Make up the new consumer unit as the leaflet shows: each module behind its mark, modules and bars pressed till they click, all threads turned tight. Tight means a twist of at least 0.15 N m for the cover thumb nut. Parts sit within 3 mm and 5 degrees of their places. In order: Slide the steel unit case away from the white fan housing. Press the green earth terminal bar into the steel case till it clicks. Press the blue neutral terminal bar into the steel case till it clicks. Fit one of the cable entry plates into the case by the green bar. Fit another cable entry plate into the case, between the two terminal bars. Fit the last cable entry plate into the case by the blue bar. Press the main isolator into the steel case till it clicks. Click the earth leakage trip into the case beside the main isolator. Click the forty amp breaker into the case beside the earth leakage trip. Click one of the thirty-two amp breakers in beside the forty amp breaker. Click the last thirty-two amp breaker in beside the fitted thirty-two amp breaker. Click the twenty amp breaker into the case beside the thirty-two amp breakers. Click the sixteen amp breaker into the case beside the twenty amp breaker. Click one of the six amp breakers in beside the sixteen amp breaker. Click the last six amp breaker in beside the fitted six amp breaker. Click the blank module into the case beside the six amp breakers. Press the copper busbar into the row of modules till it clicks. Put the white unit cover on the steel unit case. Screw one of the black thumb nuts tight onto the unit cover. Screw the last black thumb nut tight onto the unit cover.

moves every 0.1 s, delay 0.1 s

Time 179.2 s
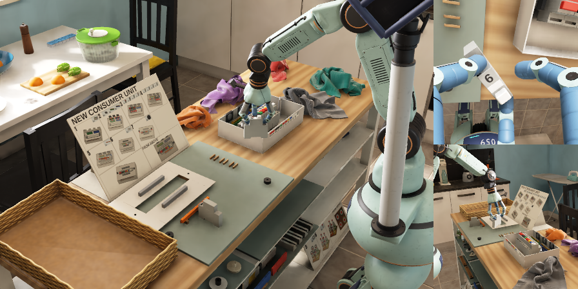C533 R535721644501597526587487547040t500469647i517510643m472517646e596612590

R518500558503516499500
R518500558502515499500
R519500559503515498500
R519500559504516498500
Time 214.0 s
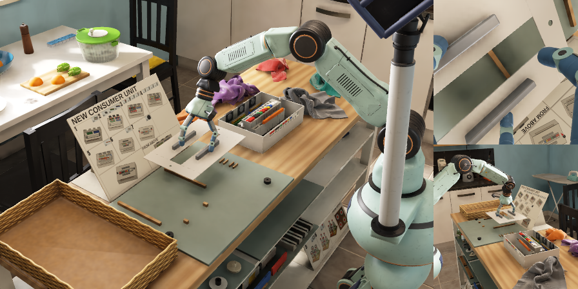C533 R482730618470587462405475517108t500429646i540523648m441536647e569637604

R539499548
R539499549500501500500
R539500548
R539500548
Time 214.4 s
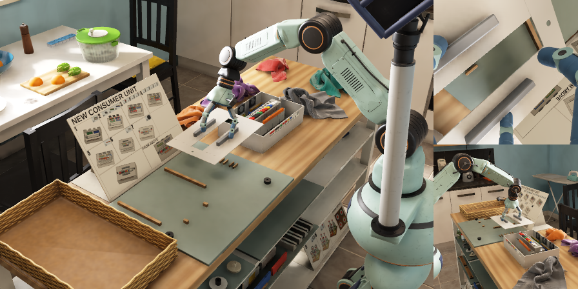C533 R499730639469587461405474518108t500428646i540523648m441535647e577636613

R538499548500500499500
R538499548t501514502m514482501
R539500548
R539499548500501500500
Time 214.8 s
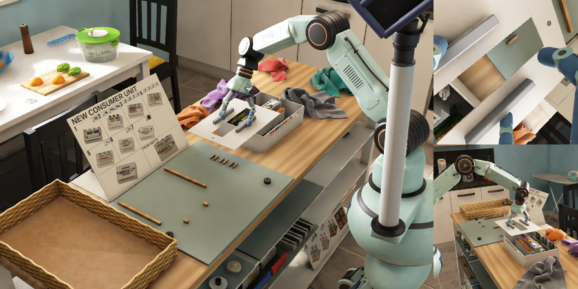C533 R516730660469587461405474518109t500428646i540523648m440535647e584638623

R538499548
R537499547
R535500544
R532500540
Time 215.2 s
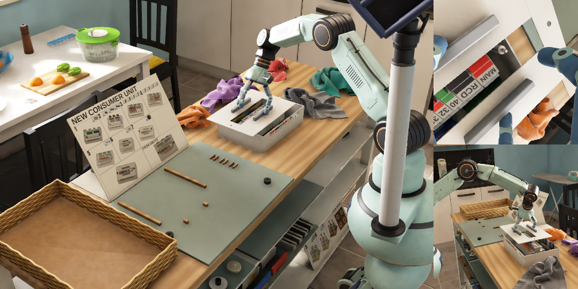C533 R533730681468586460405474519109t500428646i540523648m440535647e591645634

R524499529500501500500
R514499517t501515502m514482501
R506499507
hold
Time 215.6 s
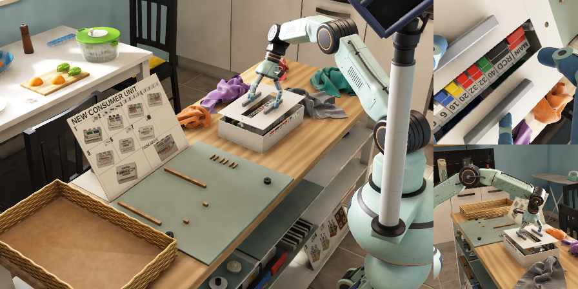C533 R540731690468586460406474520109t500428646i540523648m439534647e594649639

R500498500
Rt501515502
Rt501515502
R500499500t501515502
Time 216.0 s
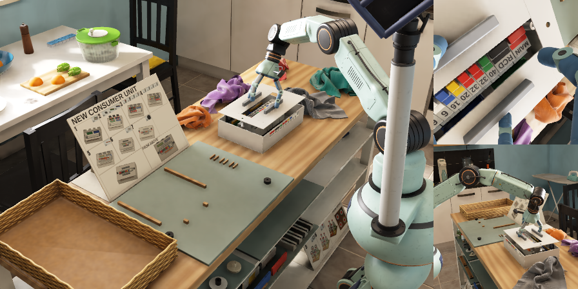C533 R540731690468586460406474520109t500428646i540523648m439534647e594649639

R500500500t501515502
R500501500501499499500t501515502m514483501
R500502500t501515502
R500503500t501515502
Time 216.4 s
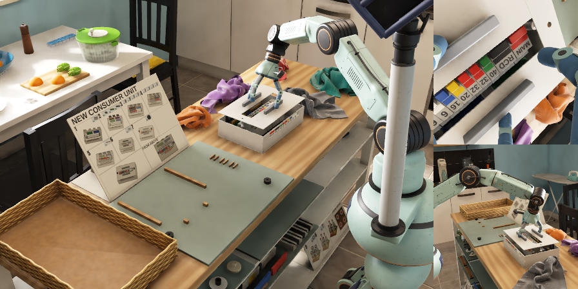C533 R540732690469586461405474519109t500428646i540523648m439534646e594650640

R501504500t501515502
R501504500501500501500t501515502m515483501
R500504501t501515502
R500504501t501515502
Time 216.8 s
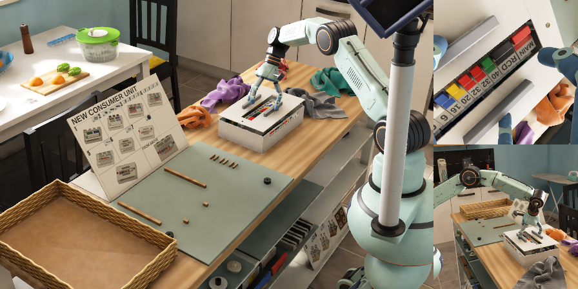C533 R540734690468586461406473519109t500428646i540523648m439534646e594650640

R500504500t501515502
R501503500t501515502
R501504500t501515502
R501504500t501515502
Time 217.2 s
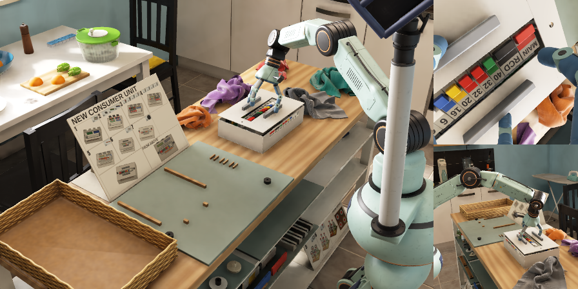C533 R540736690468586461405473519109t500428646i540523648m439534646e594651640

R500504500t501515502
R500503500t501515502
R500503500t501515502
R500502500t501515502
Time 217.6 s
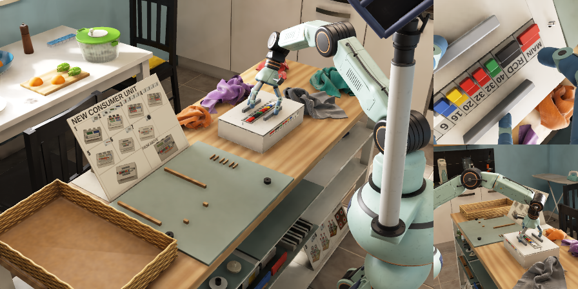C533 R540739690468586461405473519109t500428646i540523648m439534646e594652641

Rt501515502
Rt501515502
R501499500t501515502
Rt501515502
Rt501515502
R500500500500499500500t501511502m512489502
Rt500504501m504496501
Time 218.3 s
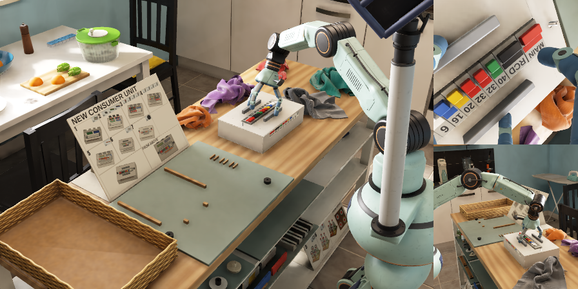C533 R540739690468586461405473519109t500428646i540523648m439534646e594653641

Rt500499500i501501500m499500500
Rt500497500i503502500m497501500
Rt500495499i505503500m496502500
R500500500t500488499i524514499m491506500
Rt500492500i528516498m493505500
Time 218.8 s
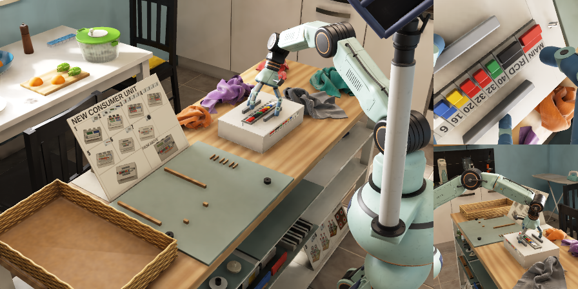C533 R540739690468586461405473518120t500423646i544525648m434537646e593653641

Rt500497501
Rt500502501i510506498
Rt500503501m502499501
R500499500t500504501
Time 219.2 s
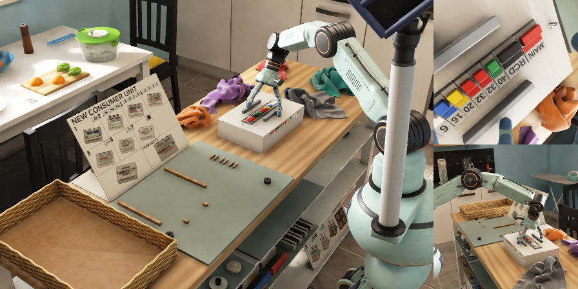C533 R540739690468586461405474518142t500417646i570540646m428541646e593653641

R500495500
R498490498
R493489486502498500500t500499500
R486490471504496500500t500499500
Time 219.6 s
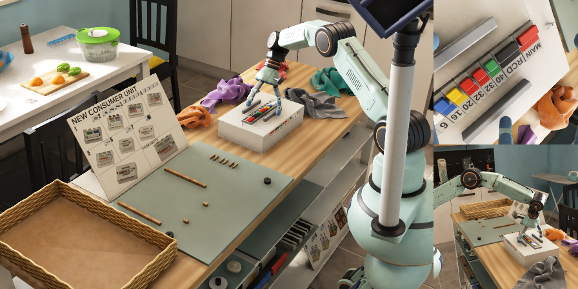C533 R540737690468586461405473518142t500420647i571541646m430541647e594652641

R479495456506493501500
R475501448507491501500t500506500i494497500m505497500
R472504444507490500500t500512500i489494500m510494500
R472505444507491499500t500511500i490494500m509495500
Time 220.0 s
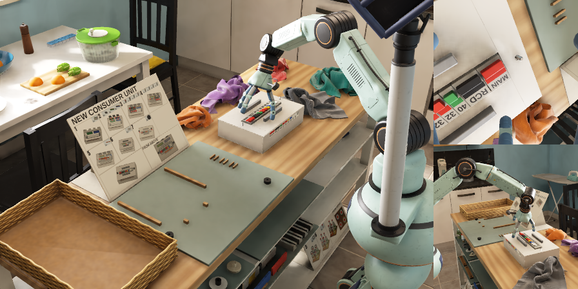C533 R530736669472590466404471504138t500423647i567539647m433538647e588636625

R472505443507490500500t500508500i490494500m509495500
R473504443506490500500t500506500i490494500m509495500
R473505444506491499500t500505500i490494500m509495500
R473505444506490499500t500505499i490494500m509495499
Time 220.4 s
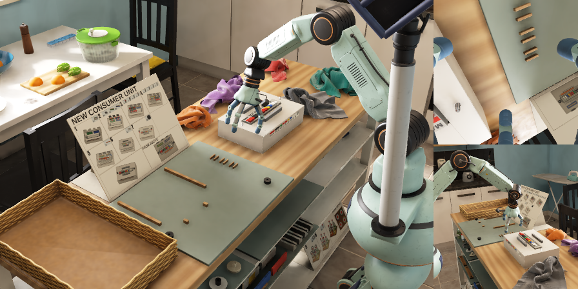C533 R517738644477593472405473487110t500435647i553531647m445531647e582630611

R473505444506490500500t500507499i490494500m509495499
R472505444506490500500t500508500i490494500m510494500
R472505443506490499500t500508500i490494500m511494500
R473505444506490499500t500509500i490494500m511494500
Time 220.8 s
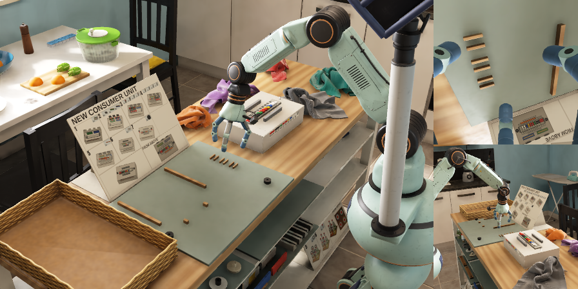C533 R505741619482596478408476470086t500444647i541524647m457525647e575628598

R473505445506490499500t500508500i490494500m510494500
R472505444506490499500t500509500i489494500m510494500
R472505443505490498500t500512500i490494500m510494500
R472506442505490498500t500512500i495497500m509495500
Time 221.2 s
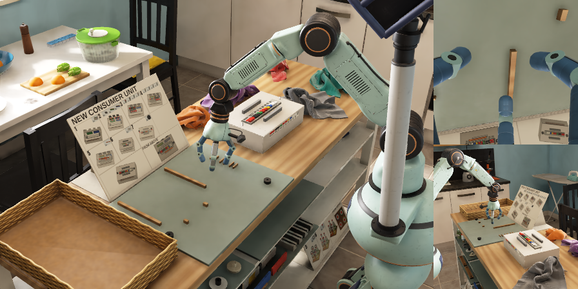C533 R492743595487598485413482454060t500455647i529517647m469518647e567631585

R473506444505490498500t500512500i496498500m504497500
R473505444505489498500t500512500m503498500
R472505444505490499500t500502499i494497498m505497498
R472506443504490498500t500504500i499500500m501500500
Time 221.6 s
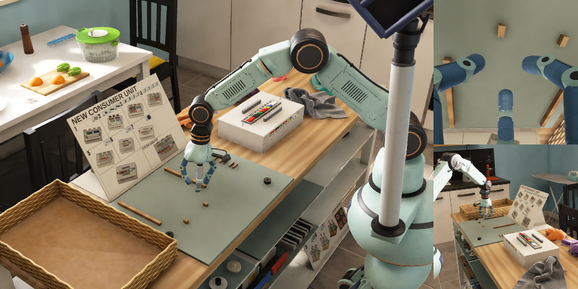C533 R480745570493599492421489439040t500470647i524514647m476514647e557640572

R473506444504489498500t500503499i497498499m504498499
R473506446504490498500t500508498i493495497m508496497
R476507451504491498500t500501500i500499500m501499500
R480509459503492498500t500499501i504502501m496502501
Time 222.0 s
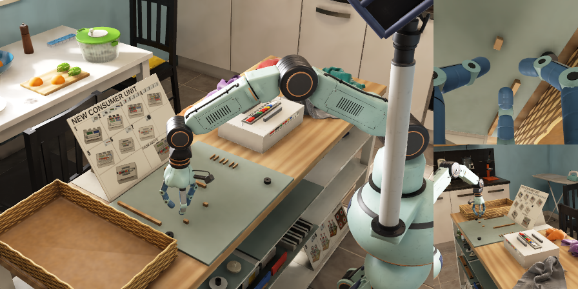C533 R468748546498600498431497427028t500475645i518510645m482510644e548656557

R487510474502495499500m494503502
R494509487i503502501
R497505495
hold
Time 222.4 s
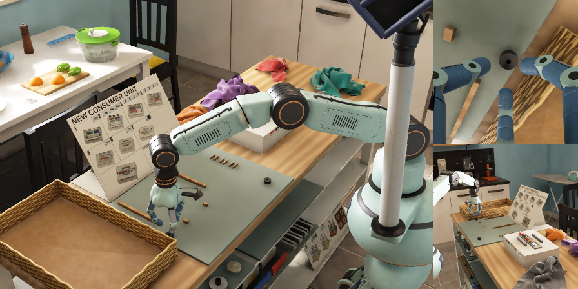C533 R463752536500600501436501423037t500473646i523513646m477513646e545665552

hold
hold
R500503501
R500507500
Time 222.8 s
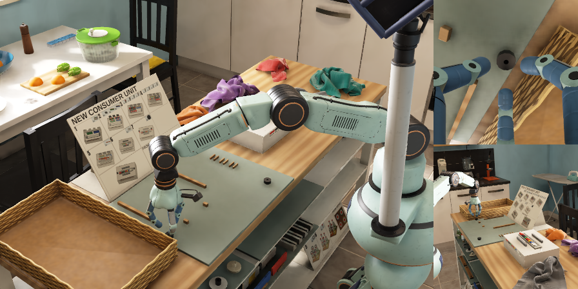C533 R463752536500600501436500423037t500473646i523513646m477513646e545665552

R500513500
R500518500t500504500i496498500m504498500
R500517500
R500511500t500504500i496498500m504498500
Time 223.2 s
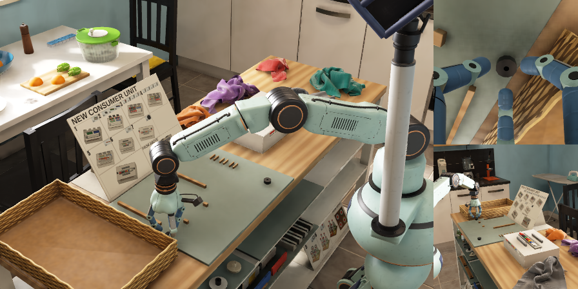C533 R463759536500600501436500423034t500475646i521512647m478512646e544669552

R500505500t500504500i496498500m504498500
Rt500504500i496498500m504498500
Rt500504500i496498500m504498500
Rt500504500i496498500m504498500
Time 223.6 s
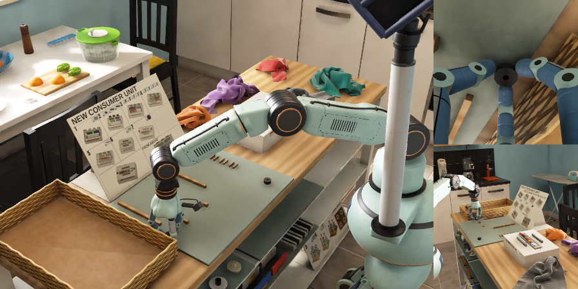C533 R463761536500600501436500423024t500480646i517510647m483510647e544669552

Rt500501499i498499499m502499499
Rt500504498i494497497m506497497
R500499500t500507497i490494495m510494495
R500495500t500508496i489494494m511494494
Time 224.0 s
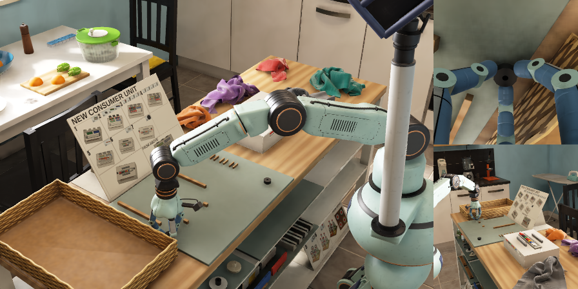C533 R463761536500600501436500423021t500481646i516509646m484509646e544669552

R501489502
R506484512500501500500
R511482526500504500500t500507497i490495495
R517485541500507500500m510494495
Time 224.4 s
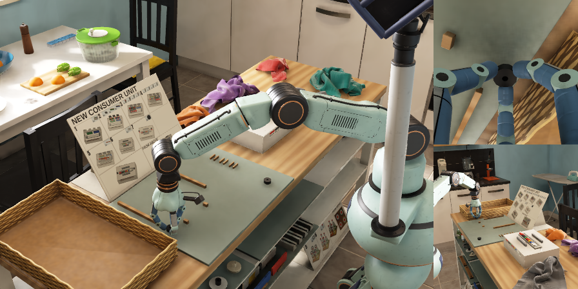C533 R465755539500600501435500424020t500482645i515508646m484509646e545665553

R523490552500508500500
R525493556500508499500
R525493556500509499500
R525493556500509500500
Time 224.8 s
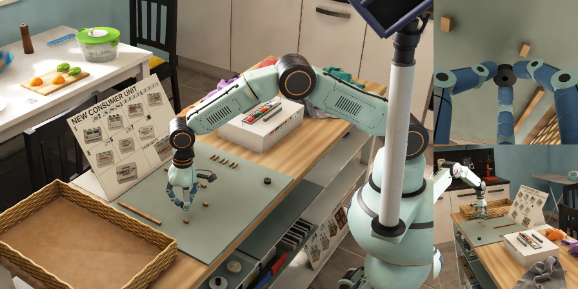C533 R477751565499600500424500435020t500482646i515508646m484509646e553646569

R525493556501509500500
R525493557501509499500
R525493557500509499500
R525494557500509499500
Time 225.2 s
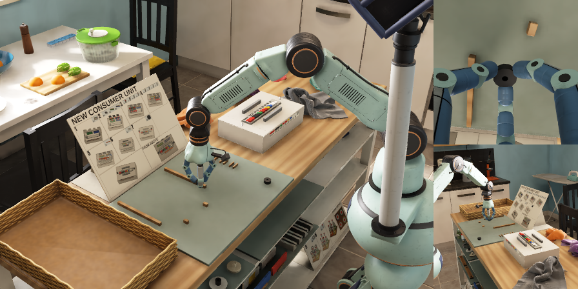C533 R488748590499600500416499445020t500482646i515508646m484509646e560637581

R525493557500509499500
R524493556501509500500
R525494557501509500500
R525494556500509499500
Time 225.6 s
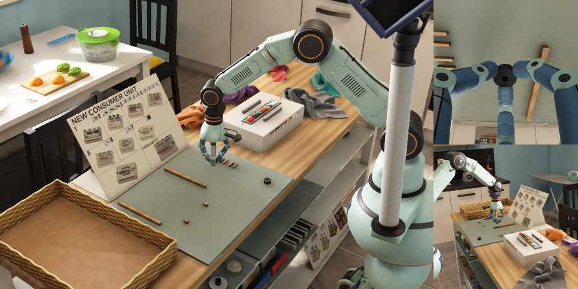C533 R498745612499600500410499456020t500482646i515508646m484509646e566634589

R525493556500509499500
R524493556501509500500
R525493557501509500500
R525494557501509500500
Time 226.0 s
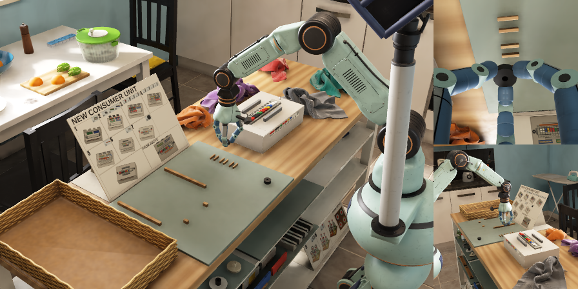C533 R511742640499600500404499471020t500482646i515508646m484509646e574632603

R525494556501509499500
R523494552500508499500
R520494546500508500500
R515496535501506500500
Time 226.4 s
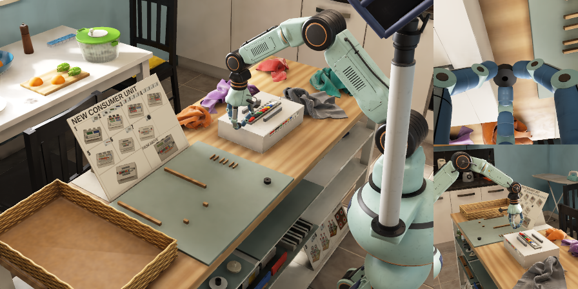C533 R521739663500600500401500483020t500482646i515508646m484509646e578634613

R509498521501503500500
R504499508
hold
R500500500
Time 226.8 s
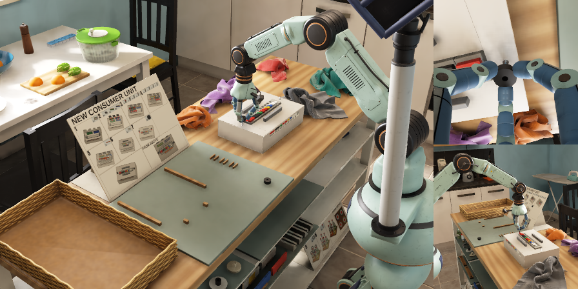C533 R524738669500600500401500486020t500482646i515508646m484509646e579635615

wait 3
R499501500
R499502500
R499504499
R500505499
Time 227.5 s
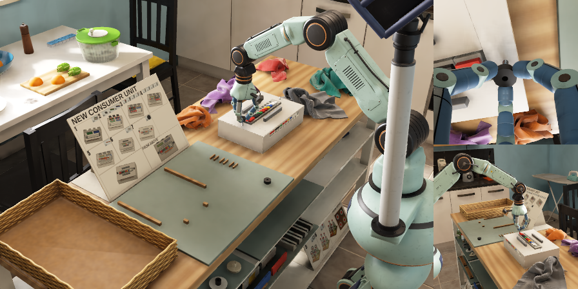C533 R524739669500600501401500486020t500482646i515508646m484509646e579636616

R500505500
R500505500
R500505500
R500500500
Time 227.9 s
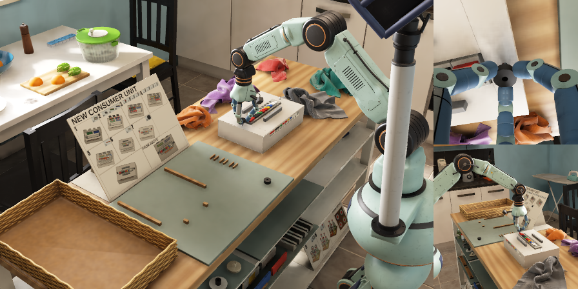C533 R524741669500600501401500486020t500482646i515508646m484509646e578636616

hold
hold
hold
hold
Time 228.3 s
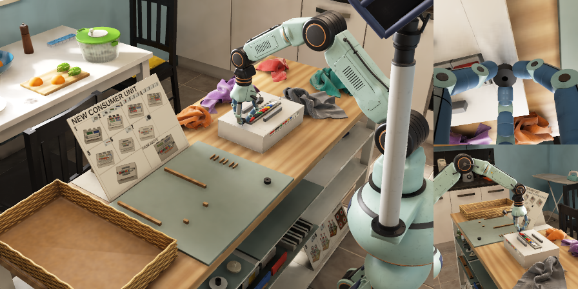C533 R524740669500600501401500486020t500482646i515508646m484509646e579636616

hold
hold
R500500499
R500501498
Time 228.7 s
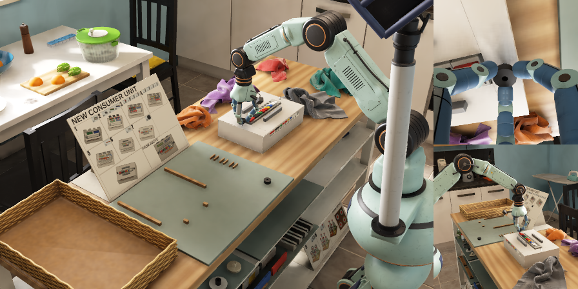C533 R524740669500600501401500486020t500482646i515508646m484509646e579636616

R499501499
R498501501
R498502502
R499502502
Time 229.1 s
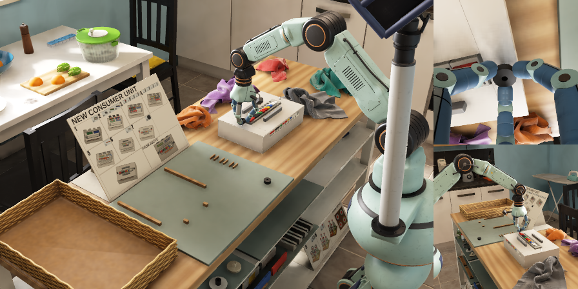C533 R523741669500600500401500486020t500481646i515508646m484509646e578637616

R500501502
R501500502i490497496m511494494
R501500502
R501501501
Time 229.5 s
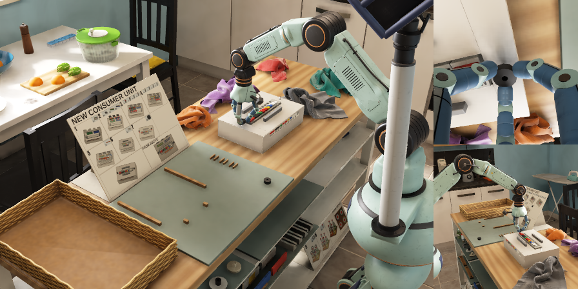C533 R524741669500600500401500486020t500482646i515509646m484509646e578637616

R501501499
hold
R500500500
R499500500
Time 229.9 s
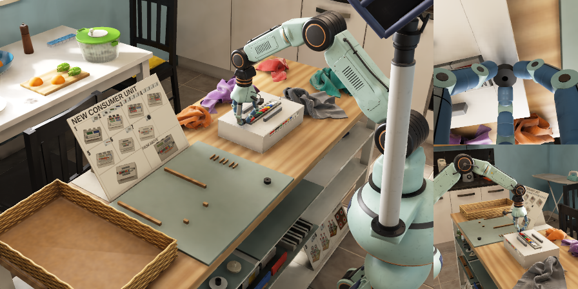C533 R524741669500600501401500486020t500482646i515509646m484509646e579636616

Ri491495495
hold
hold
hold
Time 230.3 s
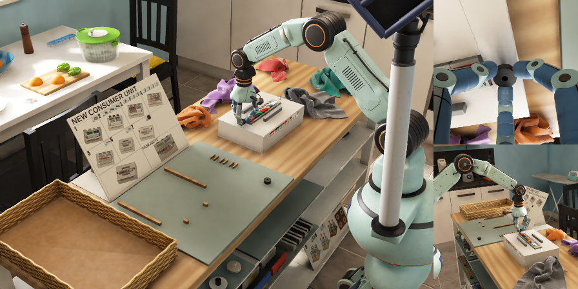C533 R524741669500600501401500486020t500482646i515508646m484509646e579636616

R500501500
R500502500
R500503500
R500503500
R500502501
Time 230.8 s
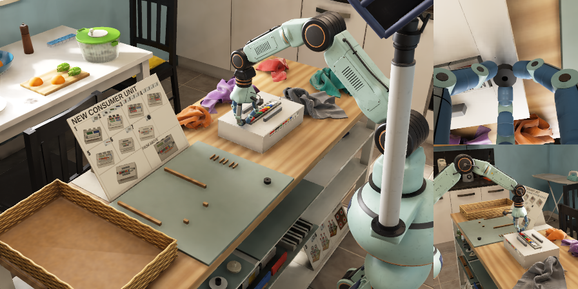C533 R524742669500600501401500486020t500482646i515508646m484509646e578637616

R499501501
hold
hold
R499501501500506500500
R500501501500522500500
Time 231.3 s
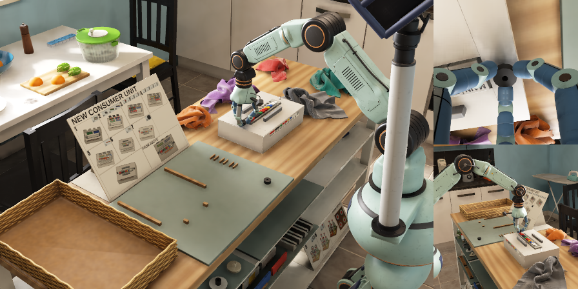C533 R524743669500600501401500487020t500482646i516508646m485509645e578637616

R500501500500536500500
R499501500500541500500
R500501500500541501500
R500501500500542501500
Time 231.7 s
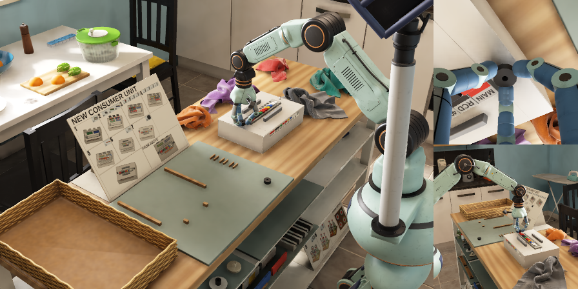C533 R524743669500600501408500539020t500482646i516508646m485509645e578637616

R500502500500541500500
R500501500500540500500i489497496m510493495
R500501500500535500500
R500501500500519500500
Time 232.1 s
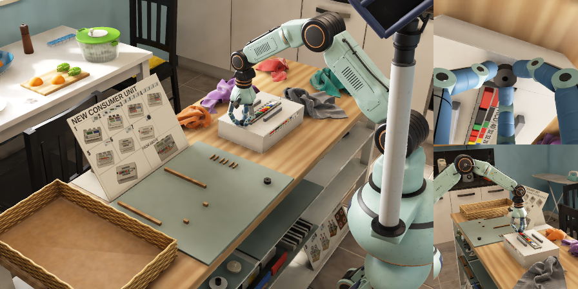C533 R524743669500600501442499581020t500482646i516508646m485509645e578637616

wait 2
Rt500506498i491497496m508494496
R500500500t500503499i496499498m504497498
Rt500499500i501500500m499500500
R500498500t500498500i502501500m498501500
